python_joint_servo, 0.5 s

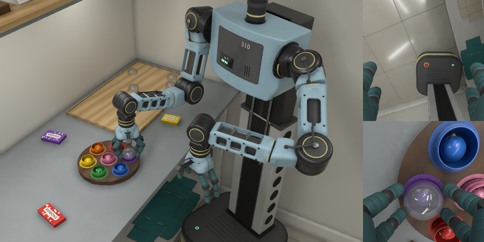R joints 10 -6 -2 99 -6 -108 29, 443 -199 48, 0 0 -100, 89 -46 0, 46, tips 19 -31 130, 19 31 131, -19 30 131, -19 -30 131. L joints 56 45 -72 113 -114 93 -26, 411 151 135, 0 0 -100, 0 -100 0, 112, tips 19 66 131, 19 -66 131, -19 -66 131, -19 66 131. Torso joints 776. Base. Camera 1042 808 1051, -52 -61 -59, -77 64 2
right.servo_j([0.167, -0.097, -0.037, 1.725, -0.097, -1.892, 0.505])
right.gripper.move(0.046)
right.move_thumb(0.019, -0.031, 0.130)
right.move_index(0.019, 0.031, 0.131)
right.move_middle(-0.019, 0.030, 0.131)
right.move_ring(-0.019, -0.030, 0.131)
left.servo_j([0.977, 0.791, -1.250, 1.981, -1.991, 1.621, -0.459])
left.gripper.move(0.112)
left.move_thumb(0.019, 0.066, 0.131)
left.move_index(0.019, -0.066, 0.131)
left.move_middle(-0.019, -0.066, 0.131)
left.move_ring(-0.019, 0.066, 0.131)
torso.move(0.776)
base.move(0.000, 0.000, 0.000)

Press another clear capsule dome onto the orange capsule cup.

right.servo_j([0.189, -0.099, -0.039, 1.767, -0.100, -1.956, 0.502])
right.gripper.move(0.050)
right.move_thumb(0.019, -0.032, 0.131)
right.move_index(0.019, 0.034, 0.131)
right.move_middle(-0.019, 0.033, 0.132)
right.move_ring(-0.019, -0.032, 0.131)
